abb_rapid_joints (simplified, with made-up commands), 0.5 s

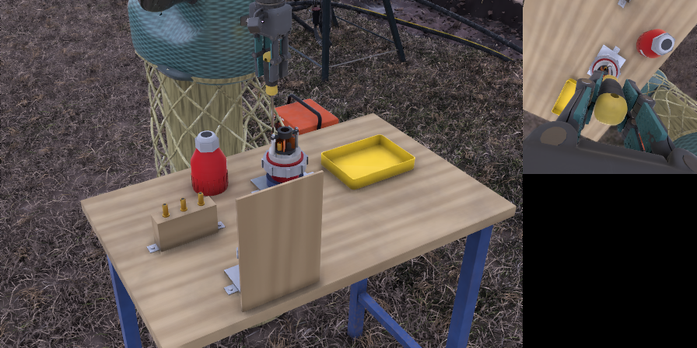R joints 145 43 42 120 -58 -69 133, 611 -201 326, 0 1 -100, -98 -20 0, 31. Torso joints 728. Base. Camera 1723 -943 913, -71 45 -54, 55 84 -2
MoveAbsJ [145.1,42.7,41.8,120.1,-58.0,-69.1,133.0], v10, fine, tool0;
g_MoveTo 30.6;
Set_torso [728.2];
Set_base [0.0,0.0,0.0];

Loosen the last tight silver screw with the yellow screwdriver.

MoveAbsJ [143.7,43.3,42.4,120.5,-59.5,-68.9,126.3], v30, fine, tool0;
g_MoveTo 21.5;
Set_base [-0.1,0.0,0.0];
